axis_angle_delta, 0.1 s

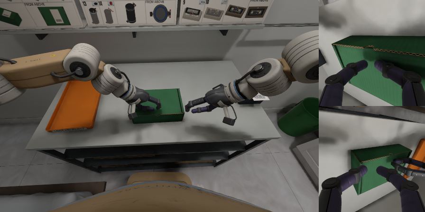R 360 -122 924, 18 54 -82, -14 84 52, 15, tips 0 -16 146, 0 15 147. L 406 22 871, 16 -53 -83, 7 85 -53, 10, tips 0 12 144, 0 -15 146. Base. Head 0 54. Camera 99 0 1312, 59 0 -81, 0 -100 0

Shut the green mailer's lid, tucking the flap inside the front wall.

right position: 0.4 -3.4 0.0; rotation: 0.78 -0.08 -0.62 4.9; gripper: 1.5; thumb: 0.0 0.0 0.0; index: 0.0 0.0 0.0
left position: 0.1 0.4 1.0; rotation: -0.11 0.97 -0.24 0.3; gripper: 2.1; thumb: 0.0 1.1 0.5; index: 0.0 0.1 0.0
base: 0.0 0.0 0.0
head: 0.2 0.0
